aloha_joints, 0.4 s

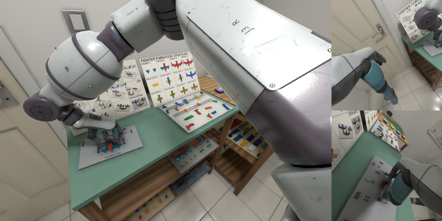R joints 153 10 -130 97 118 -93 171, 671 -44 26, -10 3 -99, -26 -97 0, 1, tips 24 43 134, 27 74 135, 9 56 79. L joints 118 86 -53 137 82 -87 51, 541 346 244, 0 0 -100, -100 0 0, 119, tips 22 14 152, 30 -130 154, 6 -130 154. Torso joints 283. Base. Head -34 36. Camera 250 -49 449, 68 -45 -58, -55 -83 0
[2.059, 1.496, -0.918, 2.399, 1.439, -1.522, 0.889, 1.00, 0.022, 0.014, 0.152, 0.030, -0.130, 0.154, 0.006, -0.130, 0.154, 2.667, 0.178, -2.272, 1.686, 2.060, -1.622, 2.984, 0.01, 0.024, 0.043, 0.134, 0.027, 0.074, 0.135, 0.009, 0.056, 0.079, 0.283, 0.000, 0.000, 0.000, -0.587, 0.623]

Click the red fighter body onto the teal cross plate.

[2.060, 1.491, -0.917, 2.400, 1.437, -1.526, 0.892, 1.00, 0.022, 0.014, 0.152, 0.030, -0.130, 0.154, 0.006, -0.130, 0.154, 2.637, 0.262, -2.209, 1.726, 2.018, -1.605, 2.978, 0.00, 0.025, 0.048, 0.132, 0.027, 0.070, 0.133, 0.009, 0.056, 0.079, 0.284, 0.000, 0.000, 0.000, -0.585, 0.624]
